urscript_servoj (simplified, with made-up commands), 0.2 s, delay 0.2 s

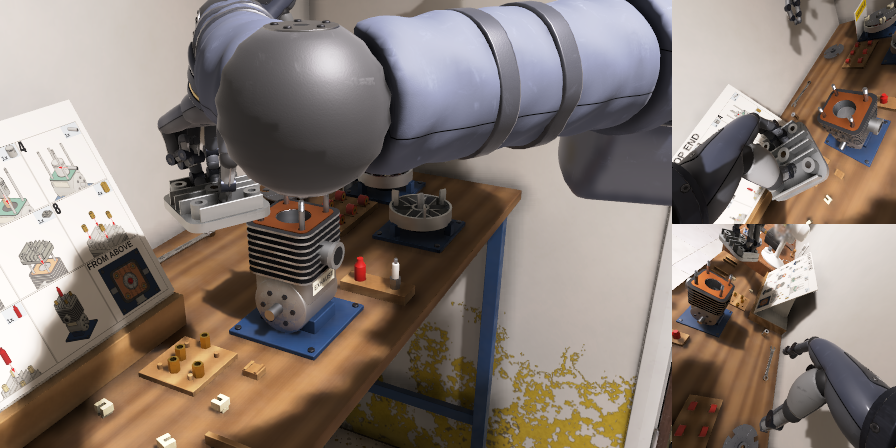R joints 107 57 -112 75 130 -61 -54, 601 -326 1092, 0 0 -100, 48 88 0, 96, tips 15 -12 123, 24 104 125, 7 106 125, -10 40 66, -21 39 59. L joints 92 51 -94 116 74 -53 27, 511 115 1061, 1 -1 -100, -73 69 -1, 29, tips 15 -28 124, 24 -72 125, 6 -72 125, -10 -43 56, -22 -42 51. Torso joints 756. Base. Camera 176 841 1380, 24 -88 -42, -97 -25 -1
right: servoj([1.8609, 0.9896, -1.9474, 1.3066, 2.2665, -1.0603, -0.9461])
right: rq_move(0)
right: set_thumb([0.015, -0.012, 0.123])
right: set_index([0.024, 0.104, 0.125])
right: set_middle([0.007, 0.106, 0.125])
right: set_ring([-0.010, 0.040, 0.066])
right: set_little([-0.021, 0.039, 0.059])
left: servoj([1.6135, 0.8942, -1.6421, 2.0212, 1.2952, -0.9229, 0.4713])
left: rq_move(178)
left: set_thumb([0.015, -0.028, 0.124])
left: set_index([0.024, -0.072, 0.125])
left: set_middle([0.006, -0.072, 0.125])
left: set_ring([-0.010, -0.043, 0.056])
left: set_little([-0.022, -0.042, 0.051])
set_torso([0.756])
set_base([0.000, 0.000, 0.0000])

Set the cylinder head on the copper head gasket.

right: servoj([1.8649, 0.9906, -1.9470, 1.3078, 2.2662, -1.0635, -0.9437])
right: set_index([0.024, 0.105, 0.124])
left: servoj([1.6230, 0.8054, -1.6194, 1.9492, 1.5362, -0.8962, 0.1065])
left: rq_move(217)
left: set_thumb([0.018, -0.062, 0.109])
left: set_index([0.022, -0.055, 0.120])
left: set_middle([0.006, -0.056, 0.119])
left: set_ring([-0.011, -0.043, 0.056])
set_torso([0.754])
set_base([0.000, 0.000, 0.0001])
